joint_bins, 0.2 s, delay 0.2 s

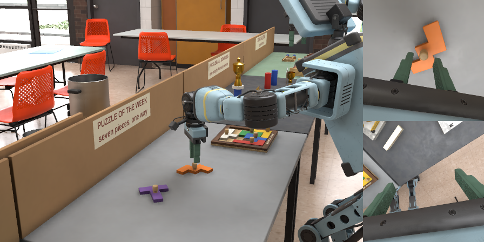R joints 7 138 38 89 133 -93 27, 489 -342 369, 0 0 -100, 0 -100 0, 110. L joints 125 93 -100 109 88 -83 74, 388 531 59, -1 0 -100, 85 -53 0, 37. Torso joints 339. Base. Camera -573 1619 661, 65 -69 -31, -73 -68 -1

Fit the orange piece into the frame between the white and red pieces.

128 128 128 128 128 128 128 255 125 127 126 127 127 133 128 87 128 128 128 128
